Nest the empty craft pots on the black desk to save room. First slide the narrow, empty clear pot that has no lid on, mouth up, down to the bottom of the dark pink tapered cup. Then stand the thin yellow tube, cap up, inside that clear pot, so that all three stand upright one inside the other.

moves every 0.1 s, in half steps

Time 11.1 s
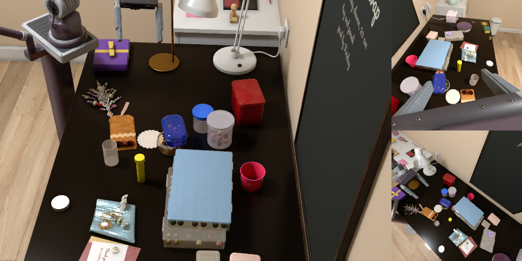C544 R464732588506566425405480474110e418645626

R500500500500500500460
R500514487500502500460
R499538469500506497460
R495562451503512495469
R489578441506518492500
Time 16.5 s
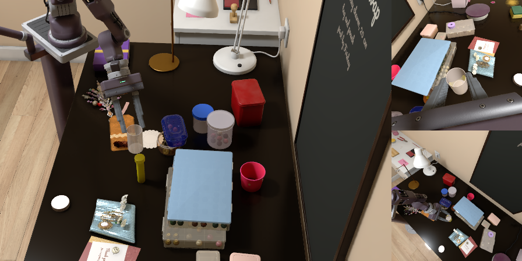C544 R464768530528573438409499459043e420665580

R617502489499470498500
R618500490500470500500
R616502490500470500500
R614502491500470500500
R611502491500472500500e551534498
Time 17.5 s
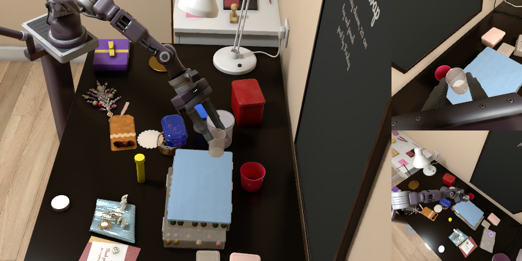C544 R523768526554573458439499420043e436689569

R611508488500478497500
R607520489500480497500
R598540492500484500500
R567558492500490500500
R534568497
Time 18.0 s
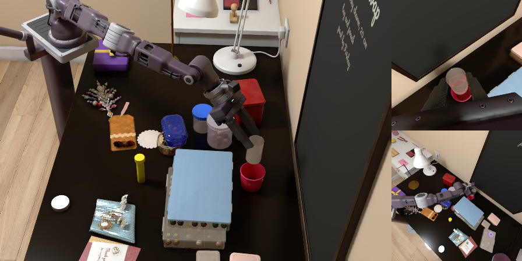C544 R549774524560573467453500412043e452718570

R510552496
hold
R500508500
hold
hold
hold
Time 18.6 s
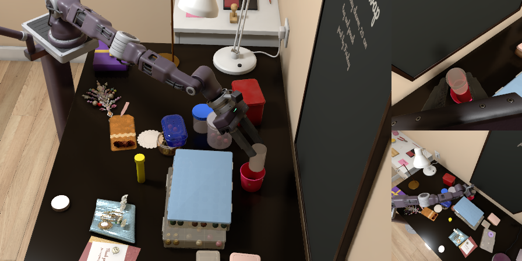C544 R550780524560573467453500412043e454724571

R490516501
R483534502
R486550502
R496560501502500499500
R500562500
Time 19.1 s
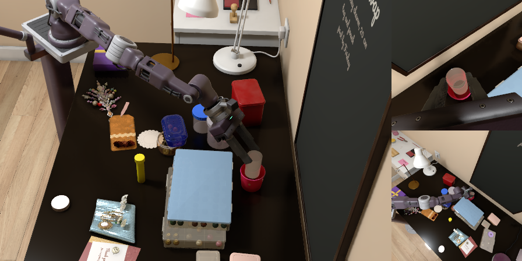C544 R548790524561573467453500412043e452728569

R500558500
R500546500
R500532500
R500518500
R500508500500500500514
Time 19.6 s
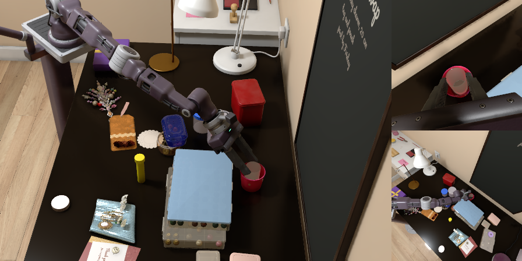C544 R548800524561572468453500412043e453736571

hold
hold
hold
hold
hold
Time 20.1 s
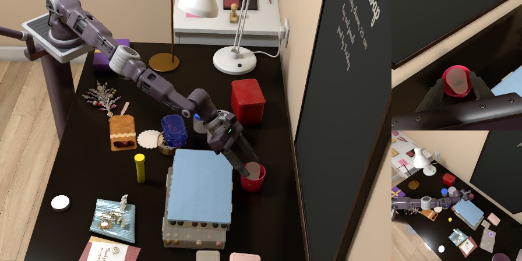C544 R548800524561573468453500412057e454737571

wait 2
R500470500
R496438501
R470422502
R440426504500498500497
R413448506
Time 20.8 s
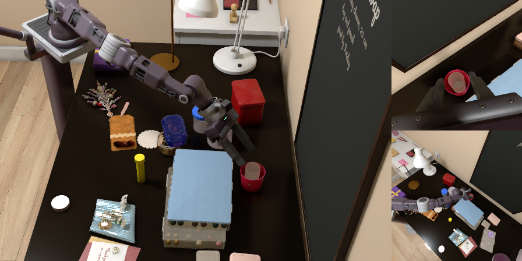C544 R542787525561572467453500412057e446720564

R397470509500496500500
R390490510501496502500
R386498511501496502500
R387502513501496502500e431430496
R387502513501494502500e436436502
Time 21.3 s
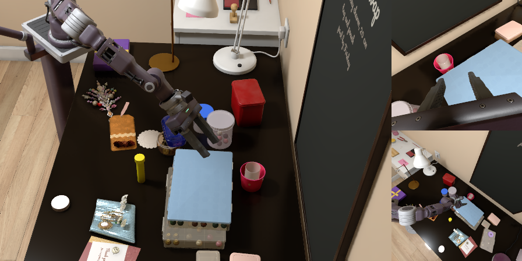C544 R515783527562572469456500410054e426698559

R390502513501494502500
R389502512
R390502513501496502500
R390502513500494503500
R390504513
